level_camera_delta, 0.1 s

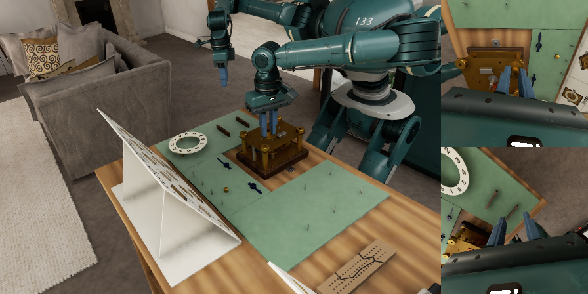R -31 452 1091, 1 100 0, 10 0 99, 34. L 86 474 762, -1 100 -1, -93 -1 -37, 17. Base. Camera 621, -6 56 83, 99 10 0

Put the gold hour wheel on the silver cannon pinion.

R500500500 L513487552501496499483 B500500500
